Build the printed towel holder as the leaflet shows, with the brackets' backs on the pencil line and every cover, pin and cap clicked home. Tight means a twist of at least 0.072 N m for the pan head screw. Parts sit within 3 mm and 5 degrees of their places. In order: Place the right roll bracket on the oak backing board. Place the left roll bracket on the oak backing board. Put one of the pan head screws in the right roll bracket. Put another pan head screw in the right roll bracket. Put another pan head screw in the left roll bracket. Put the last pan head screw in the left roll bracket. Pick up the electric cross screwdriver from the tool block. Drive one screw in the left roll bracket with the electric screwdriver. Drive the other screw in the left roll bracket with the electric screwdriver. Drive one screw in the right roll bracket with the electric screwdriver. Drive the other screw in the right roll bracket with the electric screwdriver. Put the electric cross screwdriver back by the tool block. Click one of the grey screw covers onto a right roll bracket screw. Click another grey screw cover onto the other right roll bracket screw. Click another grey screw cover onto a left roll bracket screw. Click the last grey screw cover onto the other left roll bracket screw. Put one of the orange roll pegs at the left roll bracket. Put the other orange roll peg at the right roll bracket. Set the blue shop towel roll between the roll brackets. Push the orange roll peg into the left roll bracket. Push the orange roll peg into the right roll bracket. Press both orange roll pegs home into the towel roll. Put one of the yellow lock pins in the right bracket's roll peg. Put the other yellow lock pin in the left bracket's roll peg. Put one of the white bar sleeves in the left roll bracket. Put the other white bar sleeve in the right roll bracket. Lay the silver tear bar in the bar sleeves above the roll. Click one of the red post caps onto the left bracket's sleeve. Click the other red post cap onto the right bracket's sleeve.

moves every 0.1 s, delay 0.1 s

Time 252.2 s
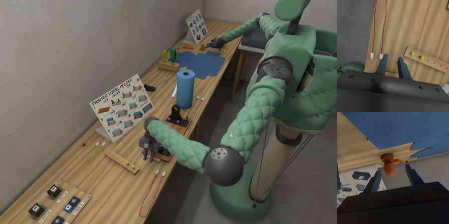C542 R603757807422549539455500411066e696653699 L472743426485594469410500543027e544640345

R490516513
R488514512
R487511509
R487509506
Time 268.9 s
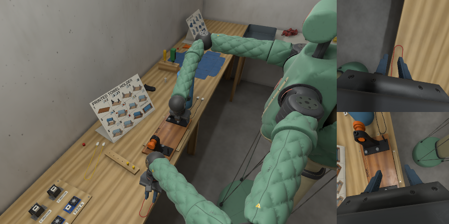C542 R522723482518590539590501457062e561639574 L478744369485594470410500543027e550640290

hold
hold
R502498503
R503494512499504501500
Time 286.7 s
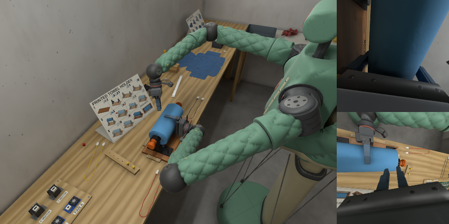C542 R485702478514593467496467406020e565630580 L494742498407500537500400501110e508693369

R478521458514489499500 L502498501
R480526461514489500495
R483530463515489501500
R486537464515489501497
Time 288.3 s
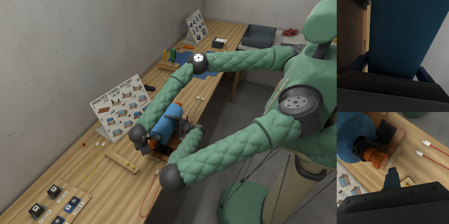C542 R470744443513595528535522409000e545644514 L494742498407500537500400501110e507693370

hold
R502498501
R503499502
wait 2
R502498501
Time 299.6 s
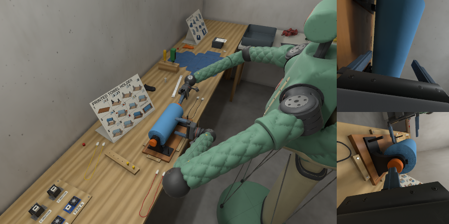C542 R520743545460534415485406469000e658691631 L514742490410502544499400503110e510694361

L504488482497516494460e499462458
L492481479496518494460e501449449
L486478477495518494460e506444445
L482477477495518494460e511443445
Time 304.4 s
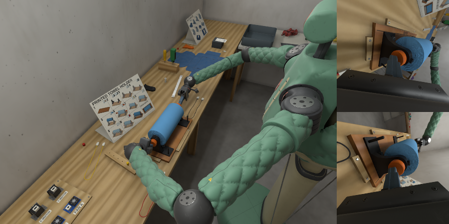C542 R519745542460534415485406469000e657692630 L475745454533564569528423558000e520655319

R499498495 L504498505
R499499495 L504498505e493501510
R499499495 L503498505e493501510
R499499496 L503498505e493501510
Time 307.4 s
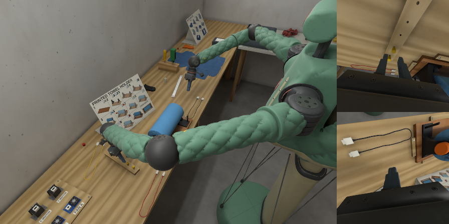C542 R538743585482591462461458418000e664654642 L440754436531594485544500590028e498640360

R501499499
hold
hold
L501499499
R501499498 L501499498
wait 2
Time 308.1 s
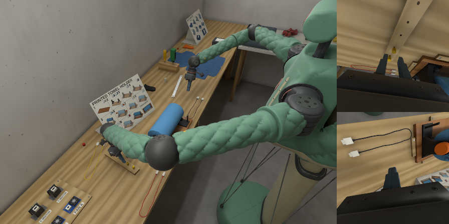C542 R538743585482591462461458418000e664654642 L440754436531594485544500590028e498640360

hold
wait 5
L501507500
L502515501e495512518
L503518500
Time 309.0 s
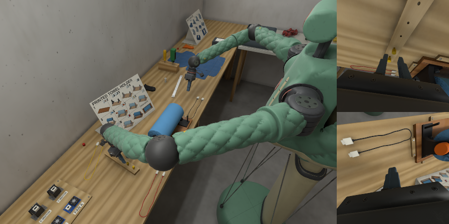C542 R538743585482591462461458418000e664654642 L440757436531594485544500590028e497642361

L502515500
L501512500
L501508500
L501504499
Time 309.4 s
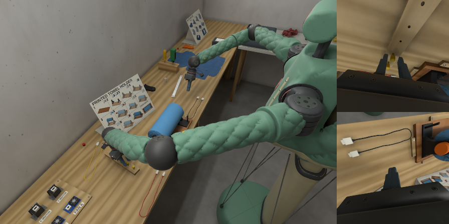C542 R538743585482591462461458418000e664654642 L440763436531594485544500590028e497644363

L502501499
hold
L501499499500500500472
hold
hold
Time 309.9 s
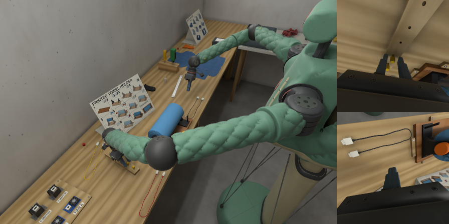C542 R538743585482591462461458418000e664654642 L440764436531594485544500590028e497645363

hold
hold
hold
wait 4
L501488500
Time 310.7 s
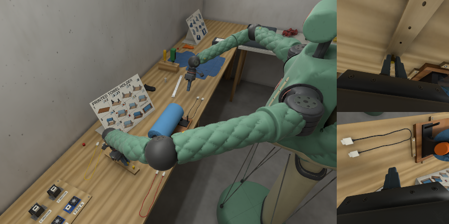C542 R538743585482591462461458418000e664654642 L440764436531594485544500590012e497645363

L502477501500502501500
L506468507500506501500
L510463514500511500500
Re490503498 L516460523499514500500e495482517
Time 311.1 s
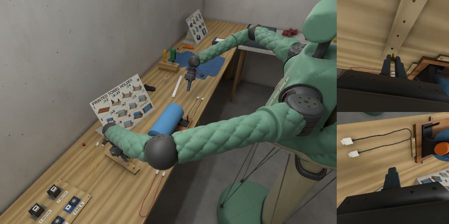C542 R538743584482591462461458418000e664654642 L442753439529594483552500586012e497639361

L520458529499517500500e495481519
L524459533500518500500e494480523
L526464534500518499500
L528467536500518499500
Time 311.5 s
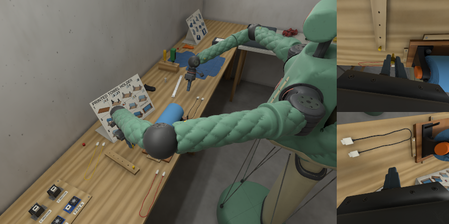C542 R538743585482591462461458418000e664654642 L451737452523594476571500570012e496628366

L529470538500518500500
L530474538500518500500
L532476540500518500500e494489536
L533479539500518499500e495489536
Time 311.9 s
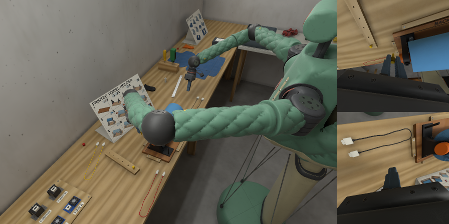C542 R538743585482591462461458418000e664654642 L464726469516594470587501549012e495622375

L533481540500518500500
L534484541500518500500
L534486541500518500500
L534487542500518499500
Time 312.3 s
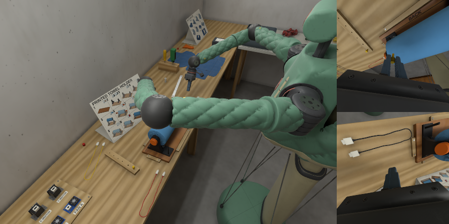C542 R538743585482591462461458418000e664654642 L478719487508594467597501524012e494617389

L534490541500518499500e499496547
L535492542501518500500
L535494542501518500500
L536497542500518500500
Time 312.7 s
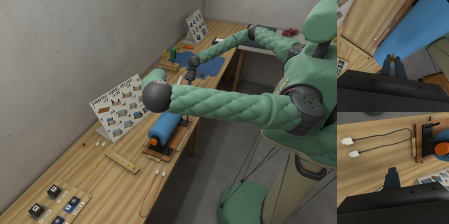C542 R538743585482591462461458418000e664654642 L492716505499594466600500497012e494614406

L535500542500518500500
L535504542500518500500e506505553
L533507539501517500500
L528511534501515500500
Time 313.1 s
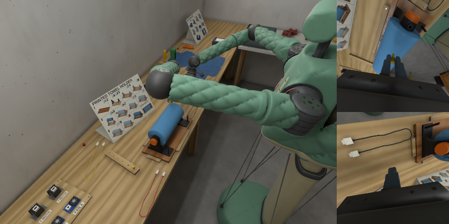C542 R538743585482591462461458418000e664654642 L507718523490594467596500472012e496615426

L523514527500513500500
L517514519500510500500
L511512511501507500500
L506510505
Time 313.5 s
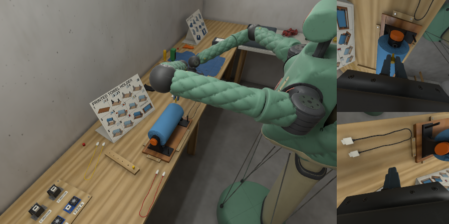C542 R538743585482591462461458418000e664654642 L514724533485594469590500457012e498619436

L503509501
L501505499500500500500
hold
hold
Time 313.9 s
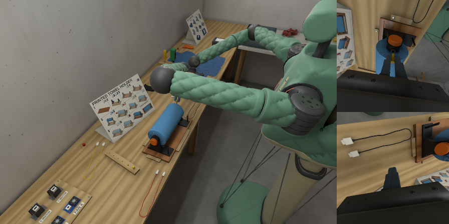C542 R538743585482591462461458418000e664654642 L515727533485594469590500456012e498621438

hold
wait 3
L500498498
hold
hold
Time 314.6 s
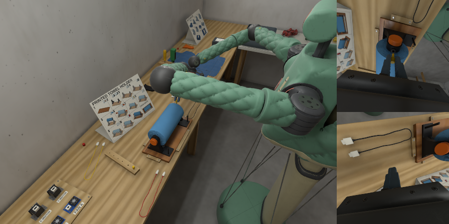C542 R538743585482591462461458418000e664654642 L515726533485594469590500457012e498621437

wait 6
L500503498
L500507499
L501509499
L501507499
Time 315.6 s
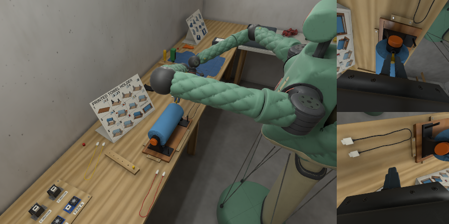C542 R538743585482591462461458418000e664654642 L515729533485594469590500457012e498622438

L501507499
L501507498
L500507498
L500509498
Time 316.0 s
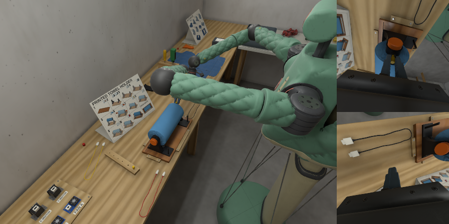C542 R538743585482591462461458418000e664654642 L515732534485594469590500457012e498624439

L500510498
L500509497
L500511497
L500512497
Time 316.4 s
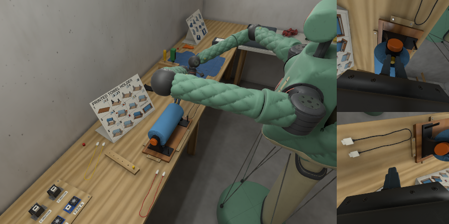C542 R539743585482591462461458418000e664654642 L515734534485594469590500457012e498625439

hold
L500508497
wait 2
L500505497
L500501497
L500499498
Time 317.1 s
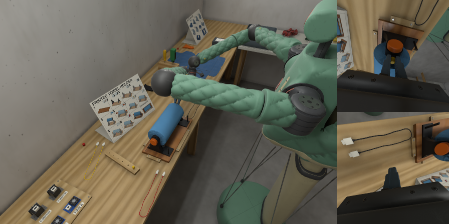C542 R538743585482591462461458418000e663654642 L515734534485594469590500457012e498626439

L501497498
L501496498
hold
hold
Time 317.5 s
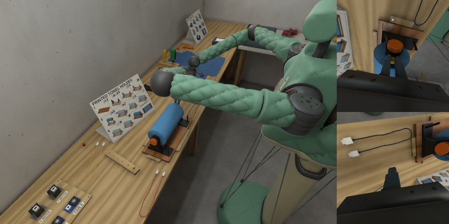C542 R538743585482591462461458418000e664654642 L515734534485594469590500457012e498626439

L501496498500500500511
hold
hold
hold
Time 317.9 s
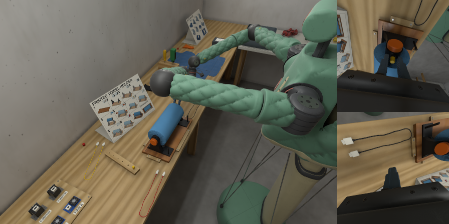C542 R538743585482591462461458418000e664654642 L515733533485594470590500457023e498625438

L500493498e502500507
L500483498500499500500
L499472493500494501500
L497469485500488500500
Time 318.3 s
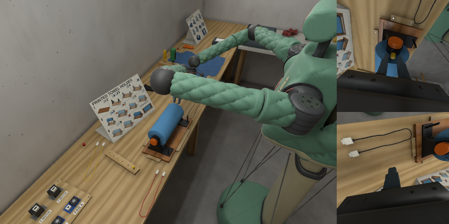C542 R538743585482591462461458418000e664654642 L514728532486594469591500459023e498621437

L493469477500483500505
L489476470500482500500
L484482466500481500500
L481487463500480500500e495497469
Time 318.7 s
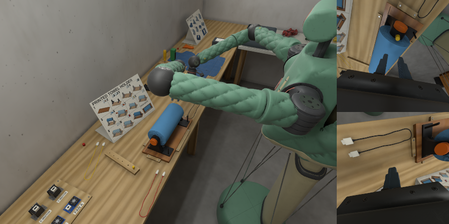C542 R538743585482591462462458418000e664654642 L510717522494594467599501484028e496616424

L481492462500481500500
L481494463500481500500
L480495463500481500500
L481497464500481500500
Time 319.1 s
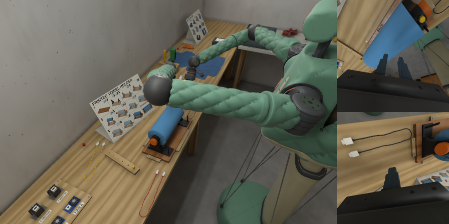C542 R538743585482591462461458418000e664654642 L501715507504594467599500512028e494615407

L480498463500481500500
L479500462500481500500e499506470
L479501463500481500500e500506472
L480502464500481500500e501507472
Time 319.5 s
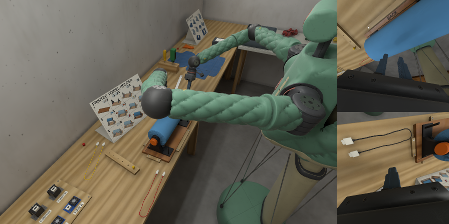C542 R538743585482591462461458418000e664654642 L492715491513594469592500539028e494615391

L480504464500481500500e502508471
L479504464500481500500
L478505464500481500500
L480507465500481500500
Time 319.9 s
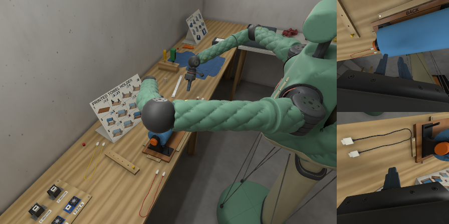C542 R538743585482591462461458418000e664654642 L483717477521594474578500563028e495617376

L480508465500481500500
L479508465500481500500
L478508466500481500500e504509480
L479509466500481500500e504509482
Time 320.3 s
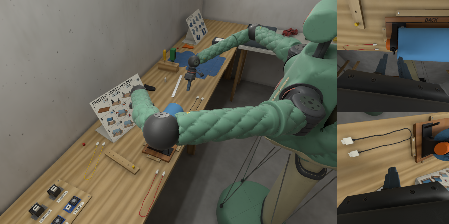C542 R538743585482591462461458418000e664654642 L474721463528594481557500582028e498621362

L479510467500481500500e504510483
L479513466500481500500
L479514468500481500500
L480515468500481500500
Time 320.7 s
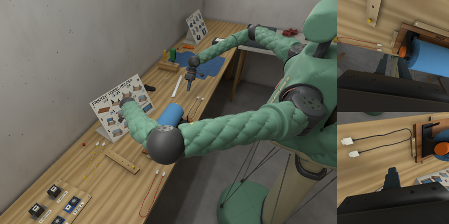C542 R538743585482591462461458418000e664654642 L465727450533594489532500595028e501624351

L480517469500481501500
L480518470500481501500
L481520472500482500500e502513494
L482523474500482500500e500515498
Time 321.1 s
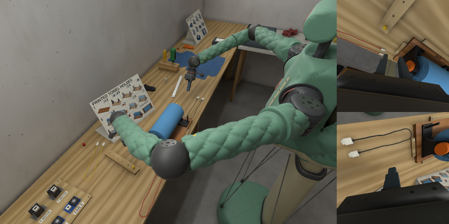C542 R538743584482591462461458418000e664654642 L456735437534594498506500600028e504629343

L483526477500481500500e499517500
L486529482500482501500e497518504
L490529487500484501500
L494525493500487501500
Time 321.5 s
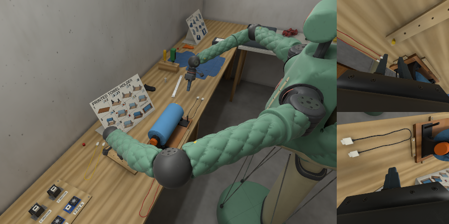C542 R538743584482591462461458418000e664654642 L450747429534594507480500598028e505635340

L497519497500490500500
L499513499500493500500
L501507500500496500500
L501501500500498501500
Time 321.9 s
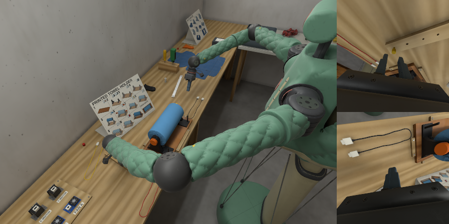C542 R538743584482591462461458418000e664654642 L448754428533594511469500595028e505638341

L501499500
hold
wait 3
L502498501
hold
